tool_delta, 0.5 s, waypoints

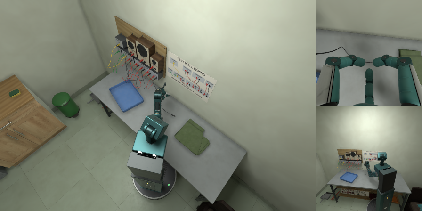R 65 1373 936, 44 86 26, 39 8 -92, 21, tips 0 -19 136, 16 9 136, -17 10 137. Base. Camera 1620, 0 86 52, 100 0 0

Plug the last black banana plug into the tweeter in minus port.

R428603669437491533501i500501500m500500500
